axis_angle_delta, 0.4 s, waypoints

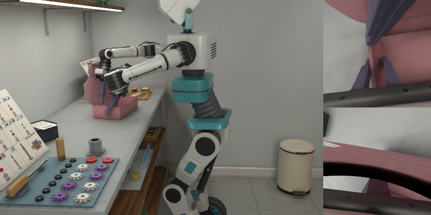R 522 129 100, 2 34 -94, 1 -94 -34, 0. L 476 127 42, 47 0 -88, -1 -100 0, 31. Base. Camera -322 1683 512, 30 -92 -25, -95 -30 -3

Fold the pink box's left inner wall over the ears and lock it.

right position: 0.0 0.0 -0.1
left position: 0.0 0.2 -1.0; rotation: -0.85 -0.51 -0.15 0.1; gripper: 2.1
base: 0.0 0.0 0.0
